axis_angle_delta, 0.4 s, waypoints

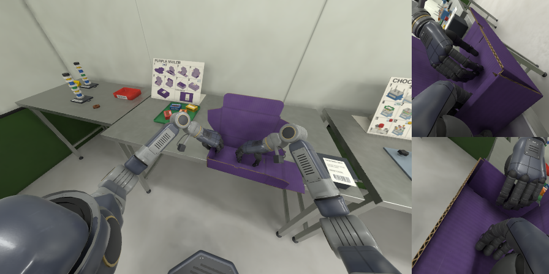R 539 -43 817, 1 0 -100, 13 99 0, 51, tips 15 14 125, 21 80 126, 4 80 125, -13 81 121, -28 83 109. L 560 124 827, 32 -8 -94, -2 100 -10, 9, tips 17 -38 122, 21 -61 125, 4 -63 124, -12 -64 121, -28 -64 109. Base. Head 17 43. Camera 108 25 1337, 70 22 -68, 29 -96 0

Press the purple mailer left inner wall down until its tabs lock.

right position: -0.2 -0.1 -1.9; rotation: -0.10 0.85 -0.52 0.9; gripper: 5.2; thumb: 0.7 0.1 0.0; index: -0.1 0.1 0.0; middle: 0.0 0.1 0.0; ring: 0.0 0.0 0.0; little: 0.0 0.0 0.0
left position: 0.2 0.2 -0.2; rotation: -1.00 -0.08 0.02 10.1; gripper: 0.0; thumb: 0.3 -2.7 -1.3; index: -0.1 1.4 -0.4; middle: 0.0 0.9 -0.2; ring: 0.0 0.4 -0.1; little: 0.1 0.2 0.0
base: 0.0 0.0 0.0
